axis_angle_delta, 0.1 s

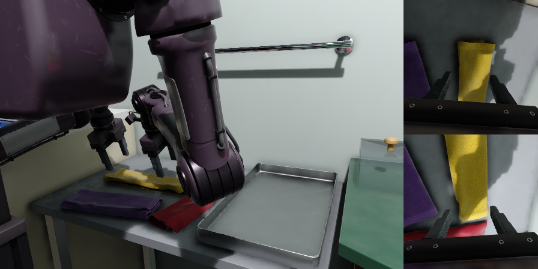R 433 37 808, 31 0 -95, 95 0 31, 70. L 424 217 807, 31 1 -95, 95 -1 31, 70. Base. Camera -257 -432 1104, 86 44 -25, 44 -90 -4

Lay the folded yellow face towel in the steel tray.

right position: 1.7 0.7 0.3; rotation: -0.06 1.00 0.01 7.5
left position: 1.7 -0.5 0.3; rotation: -0.02 1.00 0.00 7.5; gripper: 7.1
base: 0.0 0.0 0.0
